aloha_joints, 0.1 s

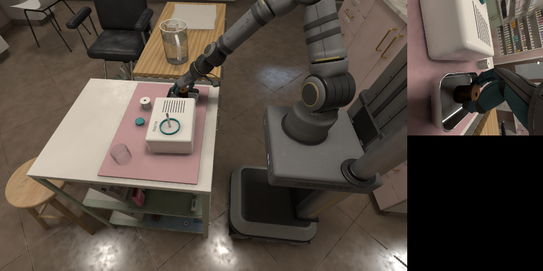R joints 69 36 47 117 41 -1 -116, 502 -171 52, 20 -36 -91, 87 49 0, 35, tips 13 16 104, 20 63 105, 5 63 106. Torso joints 498. Base. Camera 346 464 619, 7 -59 -80, -99 -10 -1
[1.207, 0.631, 0.815, 2.045, 0.720, -0.013, -2.022, 0.43, 0.013, 0.016, 0.104, 0.020, 0.063, 0.105, 0.005, 0.063, 0.106, 0.498, 0.000, 0.000, 0.000]

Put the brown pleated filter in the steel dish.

[1.199, 0.600, 0.806, 2.048, 0.732, 0.006, -2.009, 0.46, 0.013, 0.015, 0.104, 0.020, 0.064, 0.105, 0.005, 0.064, 0.105, 0.498, 0.000, 0.000, 0.000]
